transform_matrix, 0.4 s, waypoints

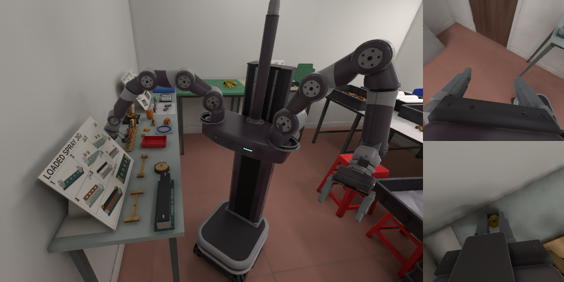R 407 -653 19, 21 -37 -90, -87 -50 0, 24. L 261 433 182, 73 -13 -67, -29 -95 -14, 94. Base. Camera 844 345 650, -71 -48 -51, -58 81 4
right matrix: 0.447 -0.869 0.213 0.407 -0.786 -0.496 -0.370 -0.653 0.427 -0.002 -0.904 0.019; gripper: 0.024
left matrix: 0.615 -0.287 0.734 0.261 -0.291 -0.948 -0.127 0.433 0.733 -0.136 -0.667 0.182; gripper: 0.094
base: 0.000 0.000 0.000

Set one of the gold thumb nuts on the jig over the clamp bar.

right matrix: 0.458 -0.867 0.199 0.375 -0.820 -0.498 -0.281 -0.611 0.343 -0.035 -0.939 0.168; gripper: 0.000
left matrix: 0.615 -0.287 0.735 0.261 -0.291 -0.948 -0.127 0.434 0.733 -0.136 -0.667 0.182
